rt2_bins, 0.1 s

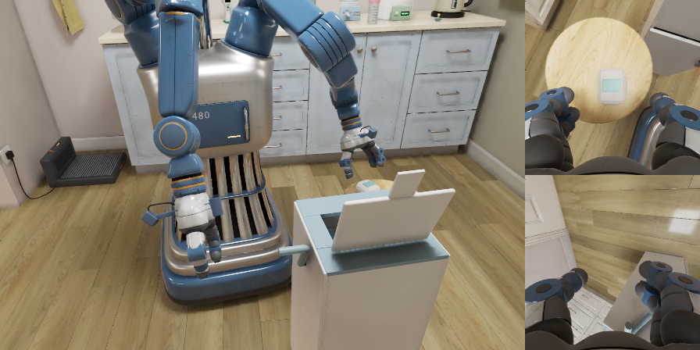R 626 -76 573, 51 8 -86, -86 14 -50, 60, tips 0 -42 116, 15 41 117, -15 41 117. L 254 417 483, 47 16 -87, 33 -94 0, 90, tips 0 57 116, 15 -55 117, -16 -55 118. Camera 1108 -65 1026, -84 17 -52, 22 98 -3

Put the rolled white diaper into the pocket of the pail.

0 128 128 128 128 128 128 122 128 128 128 128 128 128 128 128 128 128 128 128 128 128 128 54 128 128 128 128 128 128 128 128 128
